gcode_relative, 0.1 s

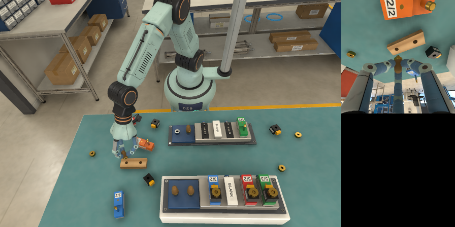R 478 -273 89, 34 -17 -92, 81 56 19, 15, tips 0 -16 146, 13 7 146, -14 8 146. Base. Camera 857 -22 758, -65 -8 -76, -3 100 -8

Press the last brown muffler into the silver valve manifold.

G91 G1 X-9.8 Y15.5 Z13.8 A-0.3 B-0.5 C1.8 S0.4
